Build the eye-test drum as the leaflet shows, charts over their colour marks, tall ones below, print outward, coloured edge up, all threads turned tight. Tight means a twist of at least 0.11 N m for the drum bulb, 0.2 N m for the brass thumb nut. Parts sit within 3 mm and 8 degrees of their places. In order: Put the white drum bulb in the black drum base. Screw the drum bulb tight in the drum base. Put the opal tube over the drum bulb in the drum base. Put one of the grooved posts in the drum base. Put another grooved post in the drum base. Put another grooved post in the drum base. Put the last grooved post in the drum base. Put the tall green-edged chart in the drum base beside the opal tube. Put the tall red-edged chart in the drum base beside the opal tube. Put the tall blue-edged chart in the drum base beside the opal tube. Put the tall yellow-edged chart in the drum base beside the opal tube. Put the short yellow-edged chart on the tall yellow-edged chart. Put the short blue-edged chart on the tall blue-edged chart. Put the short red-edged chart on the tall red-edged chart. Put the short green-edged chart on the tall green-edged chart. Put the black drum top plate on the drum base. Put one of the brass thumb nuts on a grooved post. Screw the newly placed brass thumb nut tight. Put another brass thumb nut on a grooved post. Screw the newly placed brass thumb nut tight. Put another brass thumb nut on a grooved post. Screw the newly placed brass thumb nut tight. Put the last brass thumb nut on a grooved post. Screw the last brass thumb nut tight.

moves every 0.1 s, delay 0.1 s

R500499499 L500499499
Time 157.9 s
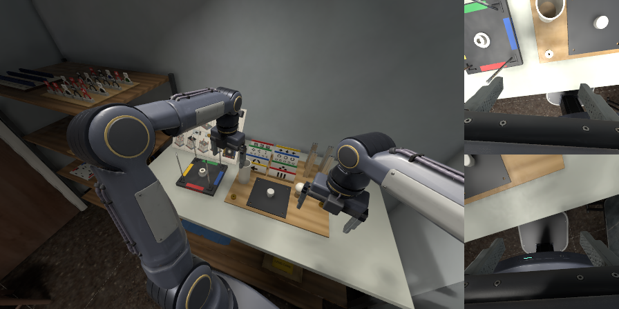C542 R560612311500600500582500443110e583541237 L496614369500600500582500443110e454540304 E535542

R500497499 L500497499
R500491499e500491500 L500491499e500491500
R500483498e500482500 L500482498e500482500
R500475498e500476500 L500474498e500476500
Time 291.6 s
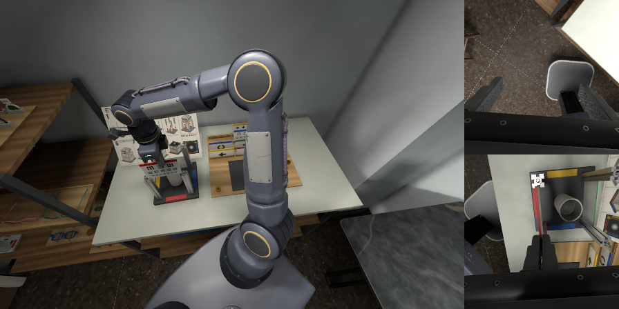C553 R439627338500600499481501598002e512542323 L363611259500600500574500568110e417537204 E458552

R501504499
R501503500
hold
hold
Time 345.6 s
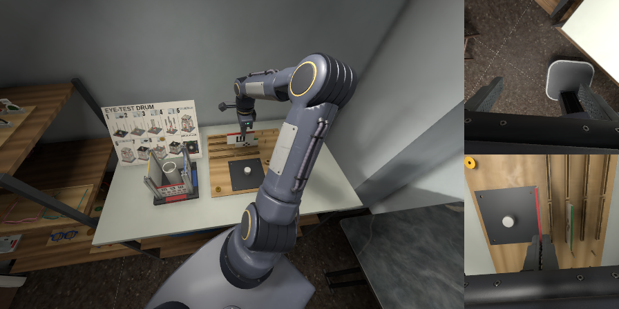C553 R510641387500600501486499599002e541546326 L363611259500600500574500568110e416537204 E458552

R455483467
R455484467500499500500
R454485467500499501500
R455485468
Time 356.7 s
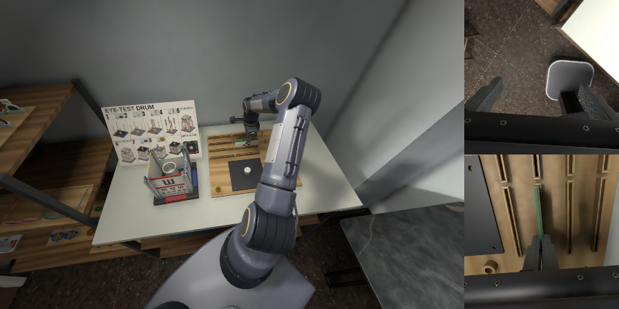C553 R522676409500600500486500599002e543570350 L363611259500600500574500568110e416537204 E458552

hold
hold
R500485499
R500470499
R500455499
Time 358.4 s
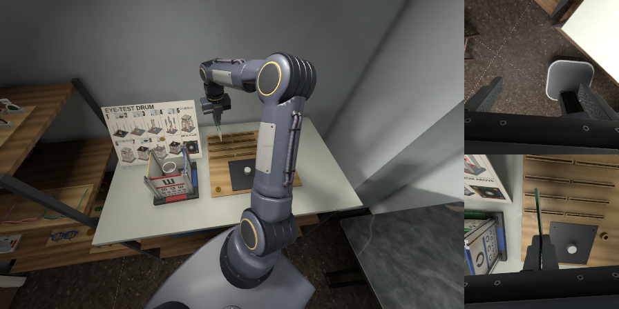C553 R482631393500600501597499524002e526547333 L363611259500600500574500568110e417537204 E458552

R457483481499546501500
R456485482499545501500
R454485481500546501500
R455486481500546500500
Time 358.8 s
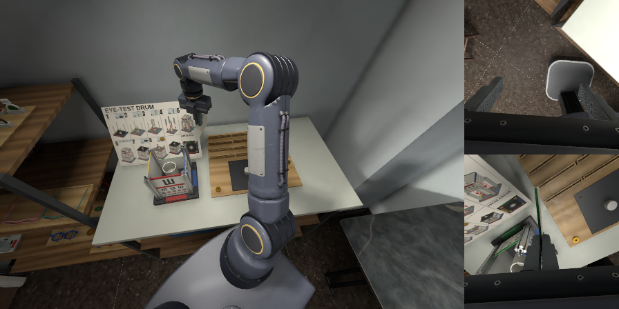C553 R463624385500600500592500461002e517546330 L363611259500600500574500568110e417537204 E458552

R457485481500545500500
R454487480500545500500
R451489479500543501500e467506496
R451495479500536501500e467508497
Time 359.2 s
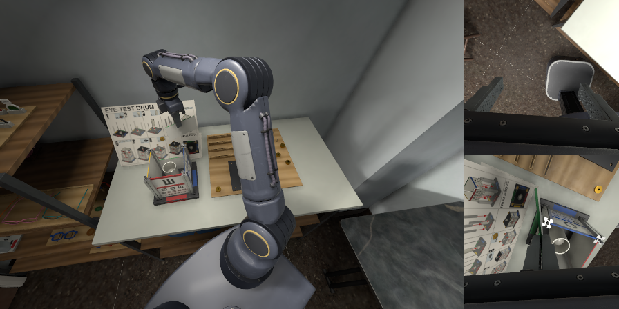C553 R444619378500600500550500413002e505546328 L363611259500600500574500568110e417537204 E458552

R459502482500525500500
R470512487500515500500
R481520491500507501500
R493525496
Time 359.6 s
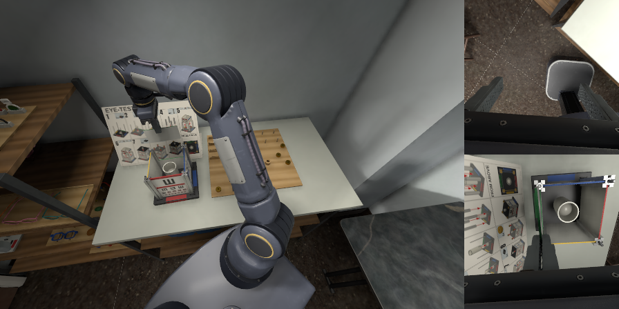C553 R428621371500600500520500402002e493550327 L363611259500600500574500568110e417537204 E458552

R499525498500501500500
R502517500
hold
hold
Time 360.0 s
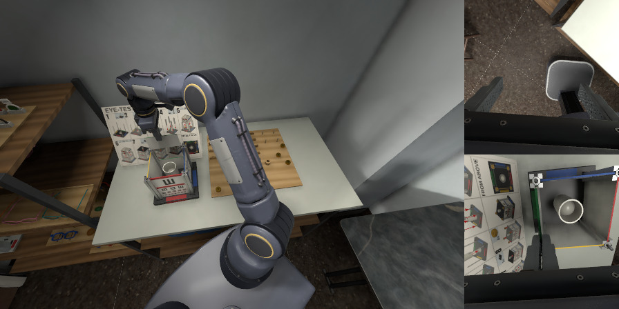C553 R427630371500600500519500402002e490552327 L363611259500600500574500568110e417537204 E458552

hold
hold
hold
R501499500
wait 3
R502501500
R501503500
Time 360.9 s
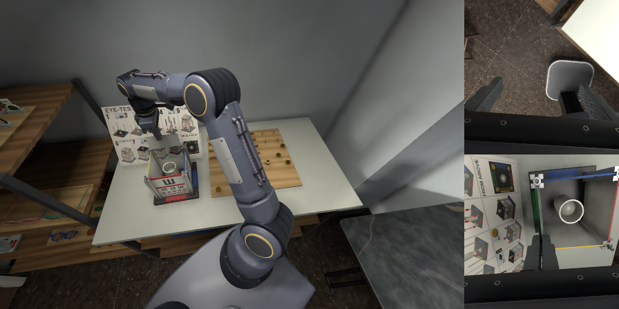C553 R427630371500600500519500402002e490552328 L363611259500600500574500568110e417537204 E458552

R501504501
R501505500
R501505500
R501505499
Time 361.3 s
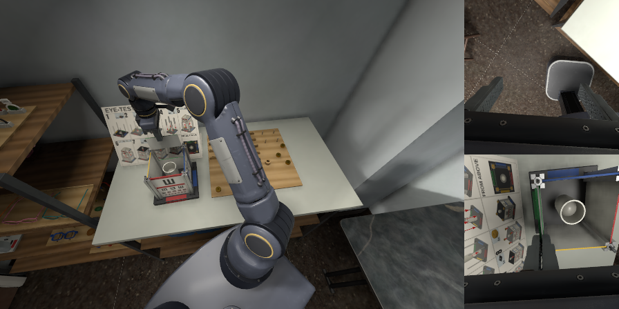C553 R427631371500600500519500402002e490552328 L363611259500600500574500568110e417537204 E458552

R501504499
R501504499
R501503500
hold
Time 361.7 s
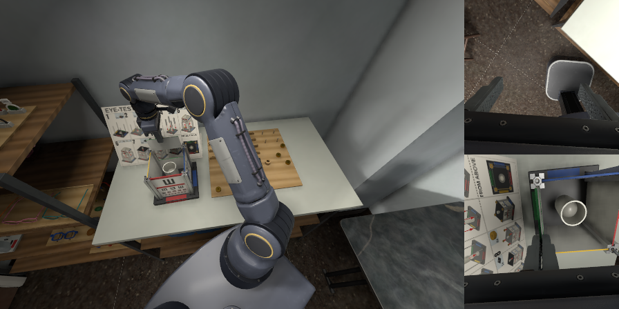C553 R427634371500600500519500402002e489553328 L363611259500600500574500568110e417537204 E458552

hold
hold
R501506499
R501514499
R501523499
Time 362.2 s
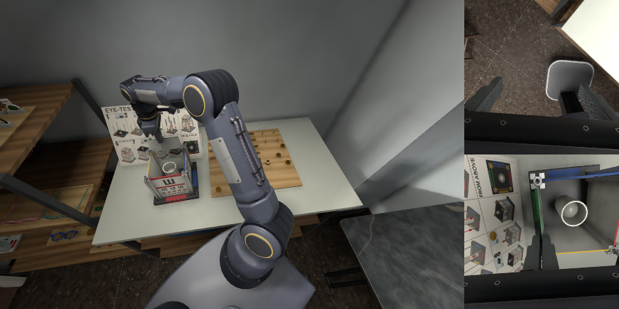C553 R427635371500600500519500402002e489553329 L363611259500600500574500568110e417537204 E458552

R501527500
R501526500
R502523499
R501515499
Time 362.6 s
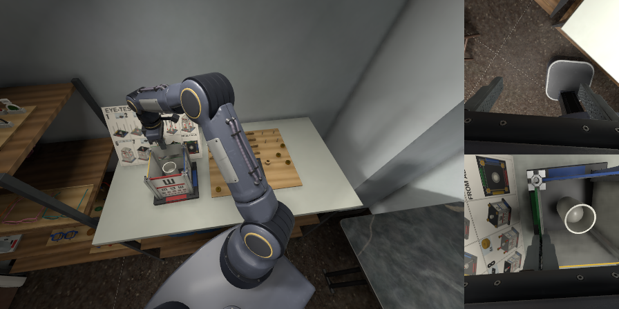C553 R427645371500600500519500402002e487556330 L363611259500600500574500568110e417537204 E458552

R501510499
R501504499
hold
hold
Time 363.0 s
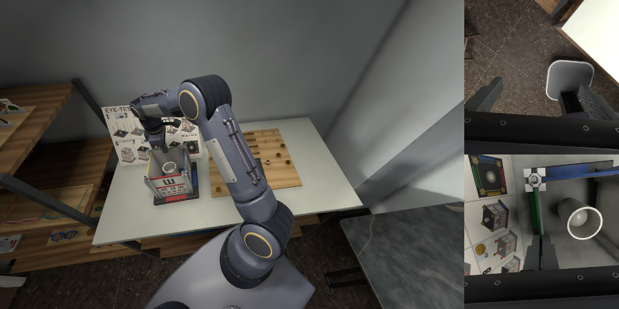C553 R427650371500600500519500402002e486557331 L363611259500600500574500568110e417537204 E458552

hold
R501501500500500500524
hold
hold
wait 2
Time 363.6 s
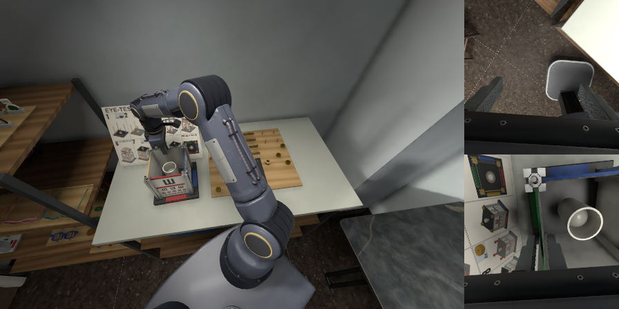C553 R427651371500600500519500402023e486557331 L363611259500600500574500568110e417537204 E458552

hold
R501491499
R501477499
R505467499501500500528
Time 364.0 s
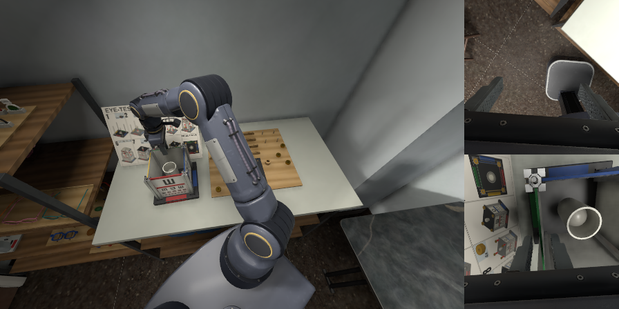C553 R427648371500600500519500402026e486557331 L363611259500600500574500568110e417537204 E458552

R511466499500499500500e516488496
R522472499500497500500
R535481498500495500500
R547492497500492500500
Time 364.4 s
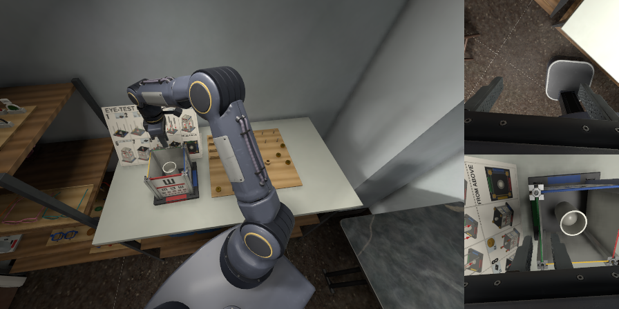C553 R433636371500600501521501402030e493551329 L363611259501600500574500568110e417537204 E458552

R555501496500489500500
R557508496500487500500
R557513496500486500500
R557516496499486500500
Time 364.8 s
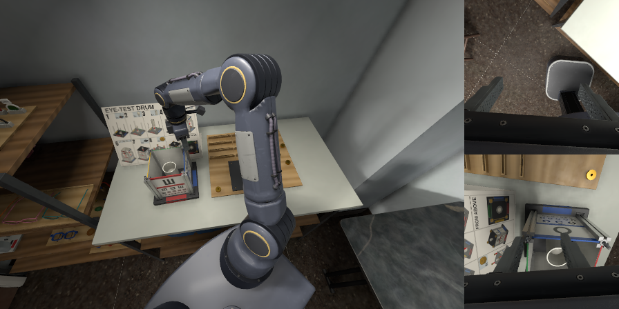C553 R455637369499600501537501407054e508544326 L363611259501600500574500568110e417537204 E458552

R557518496499486499500
R555519496500486499500
R555519495500486500500
R557520495500485500500
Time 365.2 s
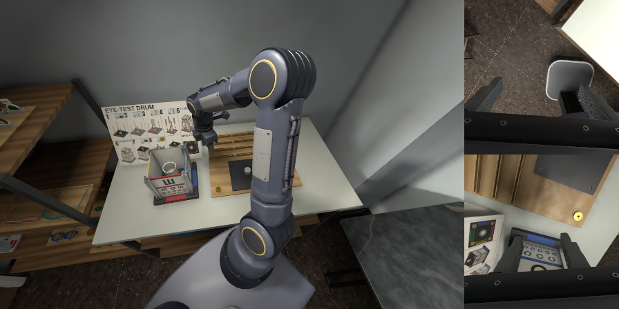C553 R477645368500600500555500416054e521541323 L363611259501600500574500568110e417537204 E458552

R556520496500485500500
R555521496500486499500
R554522496500487499500
R550526496500488500500
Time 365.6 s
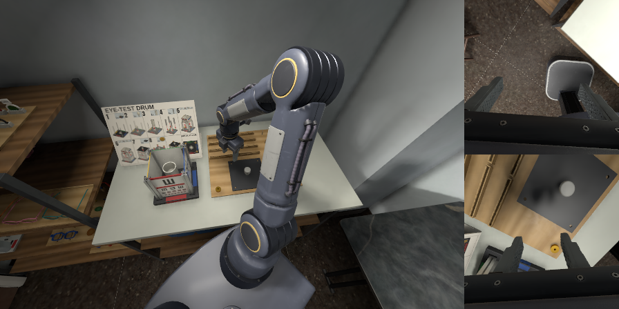C553 R500654366500600500571500429054e531540320 L363611259500600500574500568110e416537204 E458552

R548532496500489500500
R536534497500493500500
R523532498500496500500
R510522499
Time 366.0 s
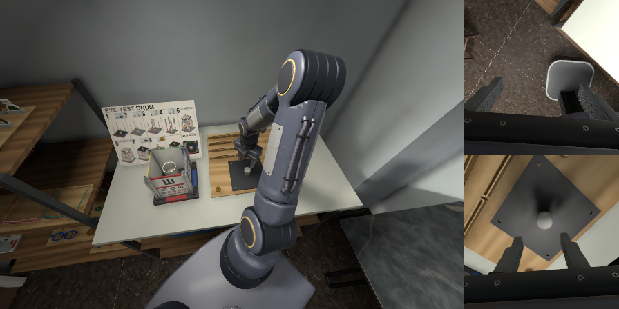C553 R517667366499600500579500439054e534543324 L363611259500600500574500568110e416537204 E458552

R504511499
hold
hold
hold
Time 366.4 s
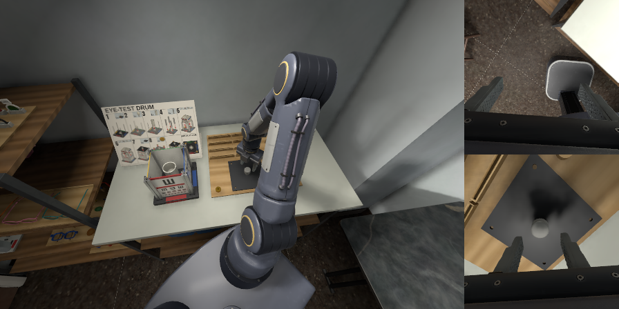C553 R519671365499600500580500440054e534545328 L363611259500600500574500568110e416537204 E458552

hold
hold
R500499499
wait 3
R500507501
R500514502
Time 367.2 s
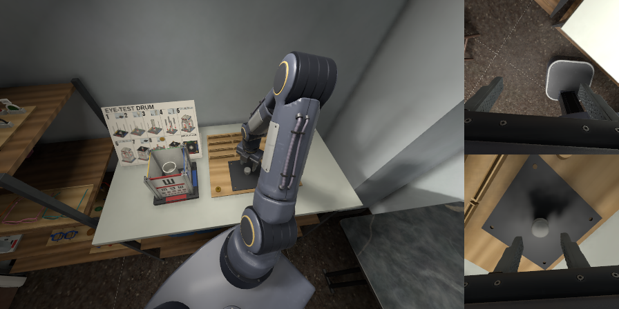C553 R518671365500600500580500440054e533545328 L363611259500600500574500568110e416537204 E458552

R500520502
R501522501
R501520500
R501515499501500500469
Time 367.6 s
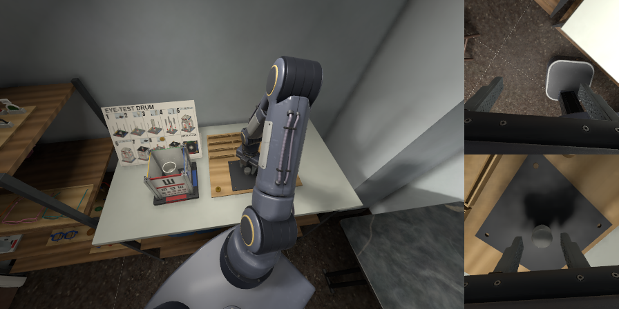C553 R518680366500600500580500440054e531550335 L363611259500600500574500568110e416537204 E458552

R500509499e500506507
R500504499
R500501499500500500500
hold
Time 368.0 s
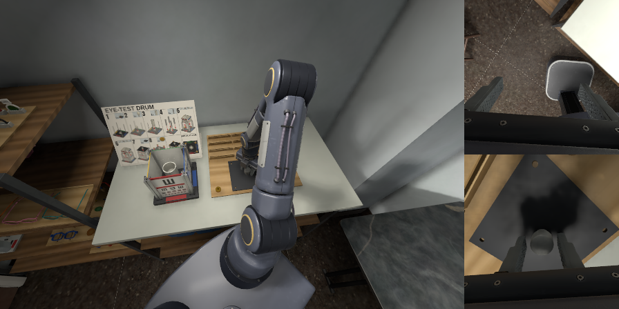C553 R518684366500600500580501440037e531553338 L363611259500600500574500568110e416537204 E458552

hold
hold
hold
R500486499
R498471499
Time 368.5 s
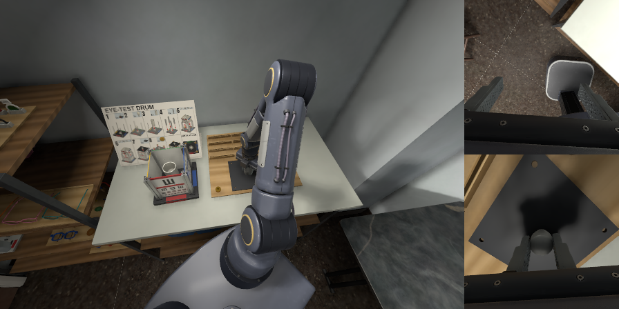C553 R518683366500600500580500440031e531553338 L363611259500600500574500568110e416537204 E458552

R494456498
R488449497
R480446497500499500500
R474450496
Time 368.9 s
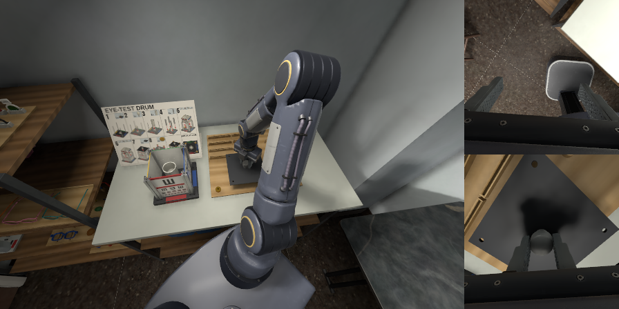C553 R515666366500600500580500440031e533544326 L363611259500600500574500568110e416537204 E458552

R468453495
R464457494500499500500
R459461494
R456464493
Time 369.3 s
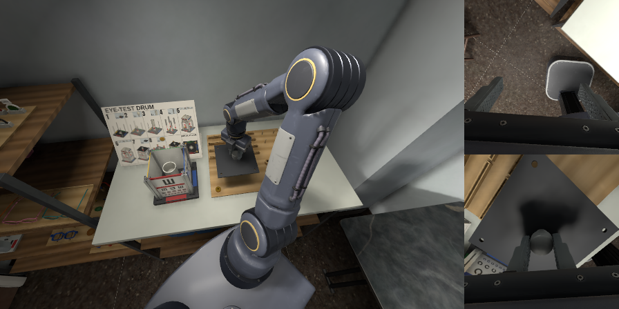C553 R501647364500600500581500441031e535538315 L363611259500600500574500568110e416537204 E458552

R453468493
R452471492500499501500
R451474492
R449475492500499500500
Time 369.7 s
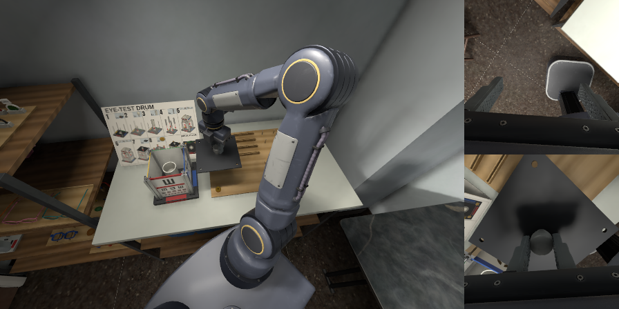C553 R482634361500600500581500442031e533537314 L363611259500600500574500568110e416537204 E458552

R450478492500499500500
R449480492
R449482492500499501500
R446483492
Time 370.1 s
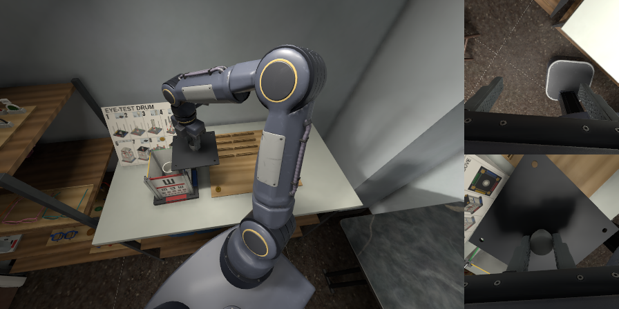C553 R461626358500600500582500442031e524538318 L363611259500600500574500568110e417537204 E458552

R448490492
R451498492e465512513
R461508493501499500500
R472517496
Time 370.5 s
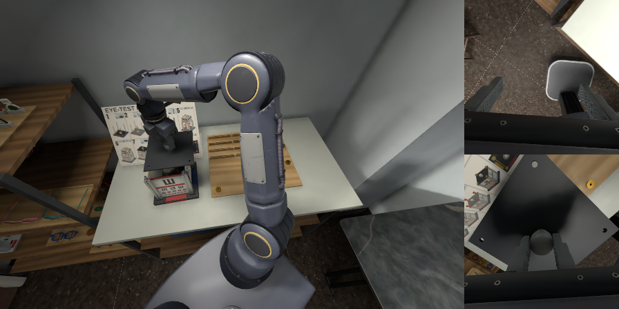C553 R440623355500600500582500443031e510542323 L363611259500600500574500568110e417537204 E458552

R483524497
R492524499500500501500
R499515499
R501505499
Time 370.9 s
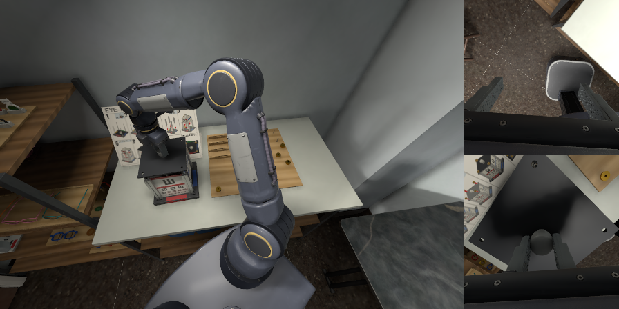C553 R433633354500600501582500443031e501546326 L363611259500600500574500568110e417537204 E458552

hold
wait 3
R502499500
hold
hold
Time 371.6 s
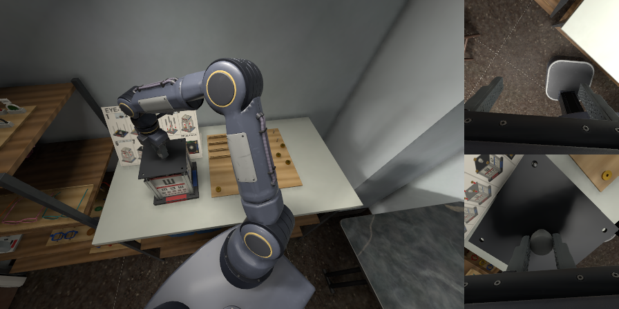C553 R433633354500600501583501444031e501546326 L363611259500600500574500568110e417537204 E458552

hold
R501499500
R501501500
R501504499
R501505499
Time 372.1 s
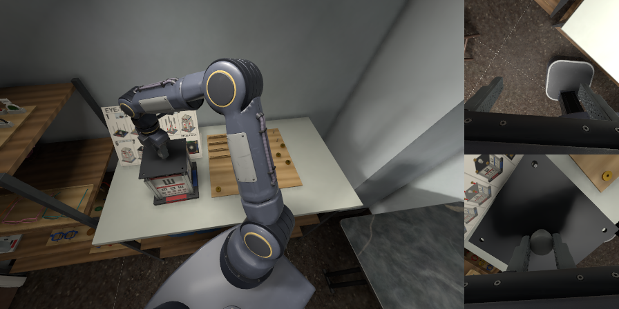C553 R433634354500600501583501444031e501546326 L363611259500600500574500568110e417537204 E458552

R501504499
R501503500
R501504500
R501504500
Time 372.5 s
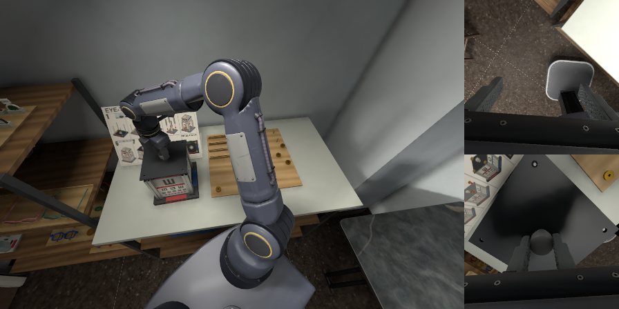C553 R433636354500600501582501443031e500547327 L363611259500600500574500568110e417537204 E458552

R502504499
R502504499
R501504500
R501504500
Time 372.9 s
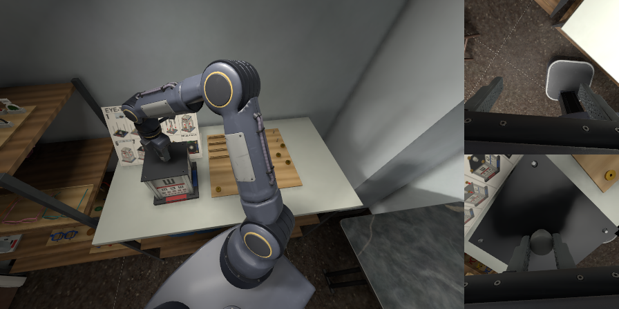C553 R433639354500600501583500443031e500547327 L363611259500600500574500568110e417537204 E458552

R501503500
R501503499
R501502499
hold
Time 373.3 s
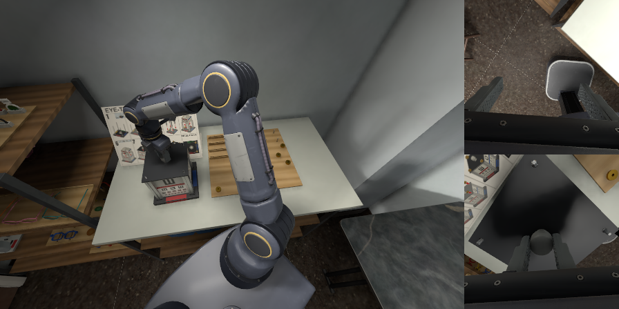C553 R433640354500600501582500443031e499548327 L363611259500600500574500568110e417537204 E458552

hold
R501501500500500500519
hold
hold
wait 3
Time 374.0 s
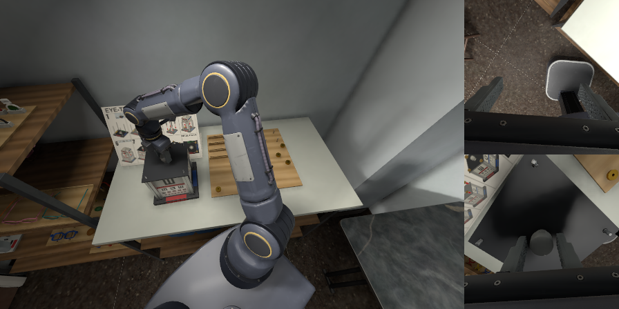C553 R433641354500600500583500444049e499548328 L363611259500600500574500568110e417537204 E458552

hold
hold
R501491499
R501478499
R504468499500499500496
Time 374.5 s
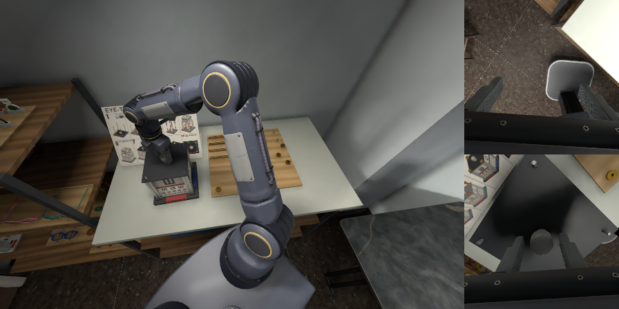C553 R433639354500600501582500443050e499548327 L363611259500600500574500568110e417537204 E458552

R509467497500497500500
R518476495500494500500
R528488494500490500500
R539502492500483500500
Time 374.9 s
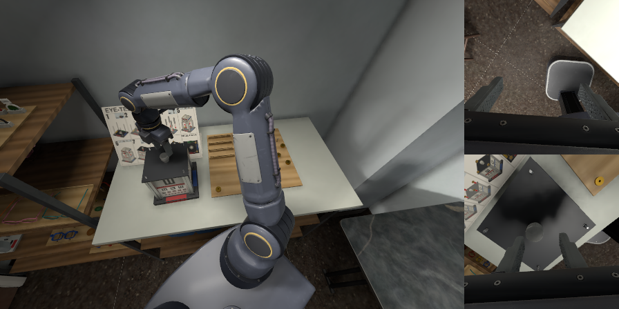C553 R438628353500600501586501449046e505544324 L363611259501600500574500568110e417537204 E458552

R548514490500476500500
R555523488500470500500
R556529488500467499500
R553535488500466499500
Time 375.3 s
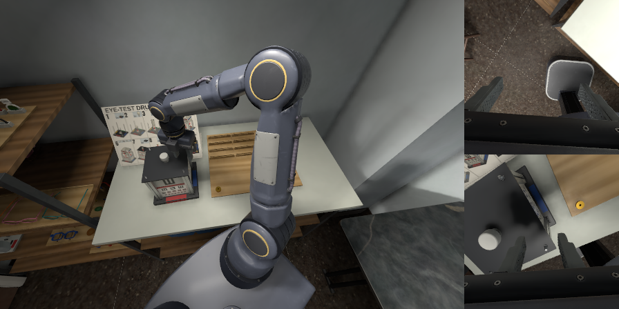C553 R457634349499600501598501482046e519540320 L363611259501600500574500568110e417537204 E458552

R548541490499466499500
R543547491499466499500
R536551492500467500500
R528554493500469500500e494513525
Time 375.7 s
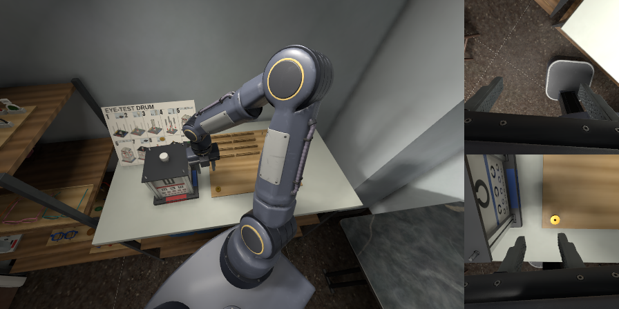C553 R476652345500600500595500530046e527539320 L363611259500600500574500568110e416537204 E458552

R521556495500473500500e485519533
R513551497500480500500e479522533
R506541498501489500500e477520527
R502525498501496500500e483513516
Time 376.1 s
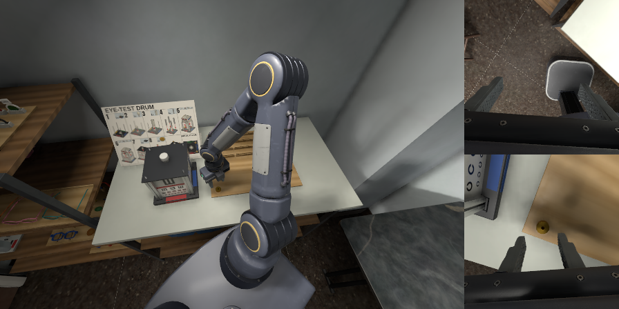C553 R483674344500600500580500560046e522546331 L363611259500600500574500568110e416537204 E458552

R501510499
hold
hold
hold
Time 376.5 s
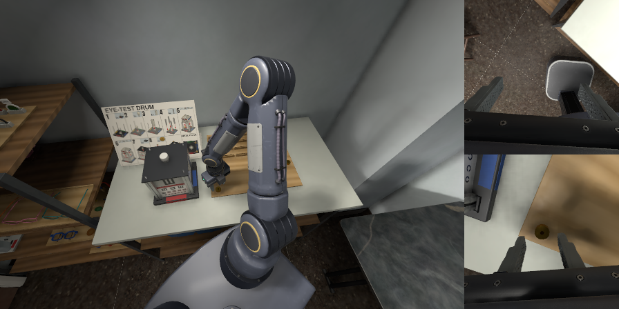C553 R484679344500600500579500562046e518550336 L363611259500600500574500568110e417537204 E458552

R501510499
R501519499
R501522500
R501519500500500500468
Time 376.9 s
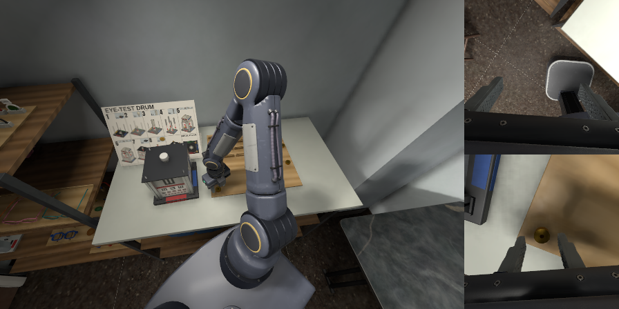C553 R484684344500600500579500562046e515552338 L363611259500600500574500568110e417537204 E458552

R502513500
R501506500
hold
hold
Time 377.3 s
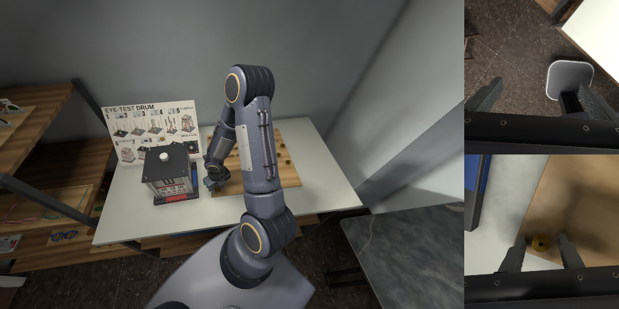C553 R484689344500600500579500561039e509556341 L363611259500600500574500568110e417537204 E458552

hold
R501499499
hold
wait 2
R500486500500499500500
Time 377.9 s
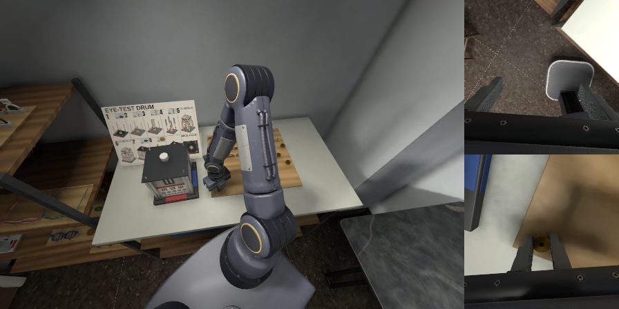C553 R484688344500600500579500561023e509556341 L363611259500600500574500568110e417537204 E458552

R499472501500496500500
R495459504500485500500
R491452508500473500500
R486452512500464500500
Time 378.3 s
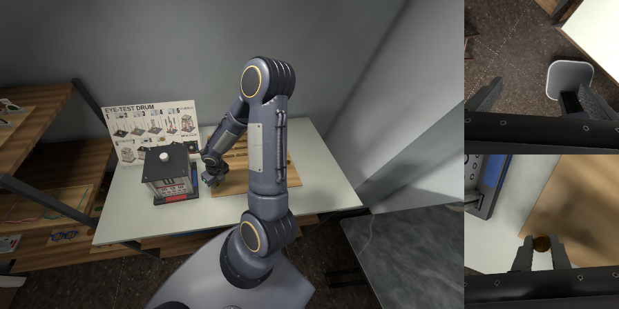C553 R482676345500600500569500572023e518550336 L363611259500600500574500568110e417537204 E458552

R482456515500460500500
R478460518500457500500
R475462520500457500500
R473465522500456500500
